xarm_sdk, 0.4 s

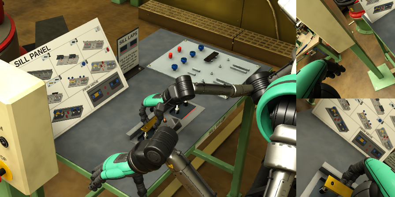R 510 36 52, 7 -1 -100, 99 -16 7, 20, tips 15 30 124, 23 64 126, 7 65 125, -10 43 56, -22 42 51. L 352 481 229, 0 0 -100, -100 0 0, 96, tips 15 12 123, 21 -106 124, 4 -106 125, -13 -107 122, -28 -104 102. Base. Camera -46 1108 1029, 38 -72 -59, -88 -47 1
right.set_servo_cartesian([509.5, 35.7, 52.3, 176.2, 0.0, 80.8])
right.set_gripper_position(178)
right.move_thumb(15.0, 29.6, 124.0)
right.move_index(23.2, 64.2, 125.7)
right.move_middle(6.7, 65.3, 125.1)
right.move_ring(-10.2, 43.0, 56.0)
right.move_little(-22.0, 42.0, 50.6)
left.set_servo_cartesian([352.2, 480.7, 229.2, -180.0, -0.1, -90.0])
left.set_gripper_position(850)
left.move_thumb(15.0, 12.0, 123.1)
left.move_index(21.1, -105.6, 124.2)
left.move_middle(4.0, -106.2, 125.3)
left.move_ring(-12.6, -106.9, 121.5)
left.move_little(-28.1, -104.4, 102.2)
base.move(0.0, 0.0, 0.0)

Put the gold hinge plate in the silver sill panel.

right.set_servo_cartesian([510.0, 35.1, 49.5, 176.4, 0.2, 80.1])
right.set_gripper_position(46)
right.move_thumb(16.0, 36.6, 123.0)
right.move_index(23.0, 59.6, 124.6)
right.move_middle(6.2, 62.8, 124.2)
right.move_ring(-10.6, 42.3, 56.0)
right.move_little(-21.3, 41.2, 51.2)
left.set_servo_cartesian([352.1, 480.9, 229.1, -179.9, -0.1, -90.0])
base.move(-0.1, -0.1, 0.0)
